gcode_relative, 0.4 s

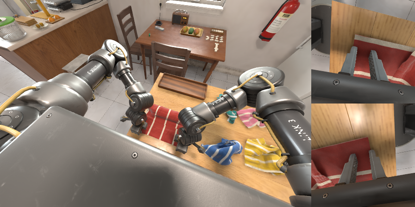R 281 -60 853, 0 0 -100, -100 0 0, 25. L 281 190 853, 0 0 -100, 100 0 0, 25. Base. Camera 114 25 1496, 50 20 -84, 37 -93 0

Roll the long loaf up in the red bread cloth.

T1 G91 G1 X3.0 Y-0.9 Z-0.2 A0.0 B0.0 C0.0 S20.2
T2 G91 G1 X2.9 Y0.0 Z-0.4 A0.0 B0.2 C-0.1 S15.9
